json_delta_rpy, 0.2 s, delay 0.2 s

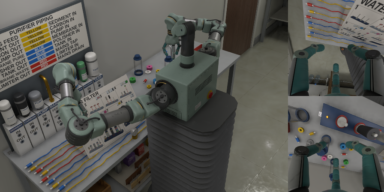R 408 -414 1014, 0 1 -100, 24 97 1, 58, tips 0 -37 147, 32 19 147, -32 18 147. L 348 436 1120, 0 0 -100, 64 -77 0, 69, tips 0 43 147, 37 -21 147, -37 -21 147. Base. Camera -611 1017 2017, 54 -59 -60, -77 -64 -6

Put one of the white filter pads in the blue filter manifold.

{"right": {"position": {"x": -1.5, "y": -3.1, "z": -0.7}, "rotation": {"roll": 0.1, "pitch": -0.1, "yaw": 0.0}}, "left": {"position": {"x": -1.7, "y": -3.4, "z": 1.9}, "rotation": {"roll": 0.1, "pitch": -0.1, "yaw": 0.0}}, "base": {"forward": -7.8, "left": -14.3, "turn_left": 3.3}}
